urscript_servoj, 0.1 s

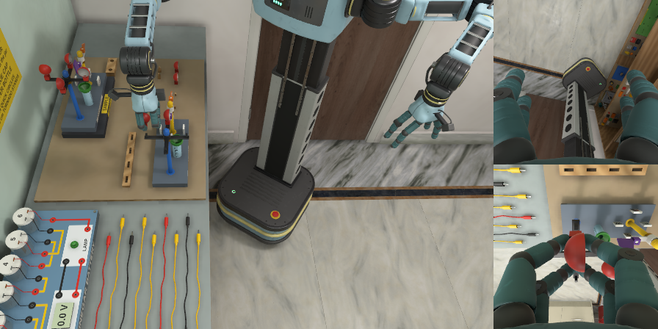R joints 88 25 -97 58 -84 82 -3, 593 -173 266, -3 6 -100, -81 -58 -1, 8, tips 19 -12 130, 19 12 130, -19 5 130, -19 -5 130. L joints 74 124 -79 131 -85 82 -33, 251 470 324, 0 0 -100, 77 -64 0, 112, tips 19 66 131, 19 -66 131, -19 -66 131, -19 66 131. Torso joints 903. Base. Camera 1180 408 1139, -56 -26 -79, -51 85 8
servoj([1.5284, 0.4397, -1.6871, 1.0169, -1.4677, 1.4306, -0.0518]) # right
rq_move(237) # right
set_thumb([0.019, -0.012, 0.130]) # right
set_index([0.019, 0.012, 0.130]) # right
set_middle([-0.019, 0.005, 0.130]) # right
set_ring([-0.019, -0.005, 0.130]) # right
servoj([1.2948, 2.1670, -1.3799, 2.2803, -1.4753, 1.4391, -0.5779]) # left
rq_move(0) # left
set_thumb([0.019, 0.066, 0.131]) # left
set_index([0.019, -0.066, 0.131]) # left
set_middle([-0.019, -0.066, 0.131]) # left
set_ring([-0.019, 0.066, 0.131]) # left
set_torso([0.903])
set_base([0.000, 0.000, 0.0000])

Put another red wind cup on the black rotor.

servoj([1.5028, 0.4610, -1.6899, 1.0455, -1.4778, 1.3875, -0.0461]) # right
rq_move(255) # right
set_thumb([0.019, 0.001, 0.124]) # right
set_index([0.019, -0.009, 0.120]) # right
set_middle([-0.019, -0.013, 0.118]) # right
set_ring([-0.019, 0.014, 0.118]) # right
